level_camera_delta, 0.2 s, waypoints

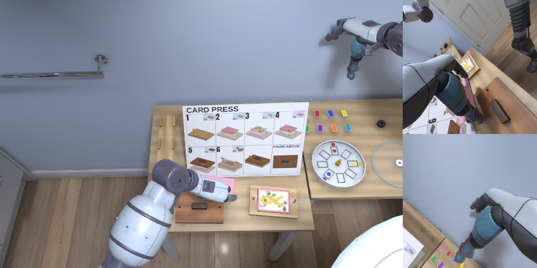R 387 775 713, -10 99 12, -25 -14 96, 119, tips 21 -14 152, 30 130 154, 6 130 155. L 1 1095 392, 7 96 26, -99 3 15, 73, tips 21 6 153, 22 -120 156, 9 -55 79. Base. Camera 1991, -4 87 50, 100 4 0

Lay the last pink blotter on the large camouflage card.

R500500500501501501500t500500500i500500500m500500500 L559500495500500499484t500492502i500508502m500500500 B500500500
